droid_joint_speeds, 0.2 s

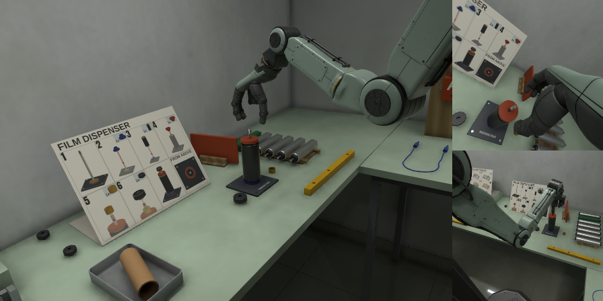R joints -31 21 95 7 -79 -10, 594 358 235, 0 0 -100, 75 67 0, 71, tips 19 11 149, 31 101 150, 8 101 150, -13 48 80. Torso joints 801. Camera -444 449 538, 93 0 -37, -3 -100 -8

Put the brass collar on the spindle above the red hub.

[0.25, 0.04, -0.29, 0.16, 0.22, -0.27, 0.38, 0.000, 0.000, 0.000, 0.000, 0.000, 0.000, 0.000, 0.000, 0.000, 0.000, 0.000, 0.000, 0.000]
